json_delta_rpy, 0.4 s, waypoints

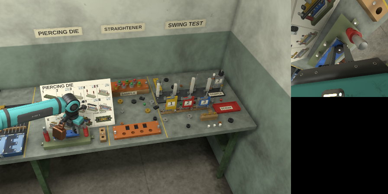R 451 -669 83, 0 0 -100, -57 -82 0, 25. Base. Camera -640 -883 1300, 73 -13 -67, -15 -99 3

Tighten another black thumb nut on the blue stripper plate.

{"arm": {"rotation": {"roll": 0.0, "pitch": 0.1, "yaw": -7.4}, "grip": 0.10}, "base": {"forward": -0.3, "left": -0.1, "turn_left": 0.0}}
